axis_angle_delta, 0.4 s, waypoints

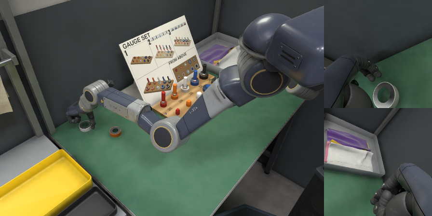R 450 -298 1092, 9 0 -100, 100 -4 9, 0, tips 21 44 80, 17 48 124, 6 43 74, -10 40 66, -22 39 60. L 517 622 867, 1 1 -100, -75 -66 -1, 67, tips 15 -6 124, 24 -87 125, 6 -88 125, -10 -40 66, -21 -39 60. Base. Camera -311 602 1602, 71 -27 -65, -36 -93 0

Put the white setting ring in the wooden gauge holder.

right position: 0.0 0.0 0.0; thumb: 0.0 0.0 0.1; index: 0.0 0.0 0.0; middle: 0.0 0.0 0.0; ring: 0.0 0.0 0.0; little: -0.1 0.0 0.1
left position: 0.0 -0.1 -0.6; gripper: 6.7; thumb: 0.0 0.0 0.0; index: 0.0 0.0 0.0; ring: 0.0 0.0 0.0; little: 0.0 0.0 0.0
base: 0.0 0.0 0.0
